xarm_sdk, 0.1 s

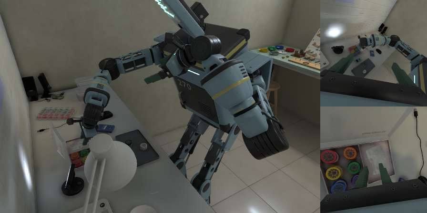R 605 -238 57, 21 -38 -90, -14 -92 35, 31. L 400 93 480, 26 -81 -52, -86 -44 25, 110. Base. Camera 845 686 763, -53 -68 -50, -79 61 1
right.set_servo_cartesian([605.2, -237.5, 57.1, 158.6, -14.2, -3.2])
right.set_gripper_position(236)
left.set_servo_cartesian([400.3, 93.4, 479.6, 154.5, -54.5, -41.8])
left.set_gripper_position(850)
base.move(0.0, 0.0, 0.0)

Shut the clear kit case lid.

right.set_servo_cartesian([605.1, -237.6, 71.1, 159.0, -14.5, -3.4])
right.set_gripper_position(240)
left.set_servo_cartesian([400.3, 93.3, 479.7, 154.5, -54.6, -41.8])
base.move(-0.1, 0.2, 0.0)
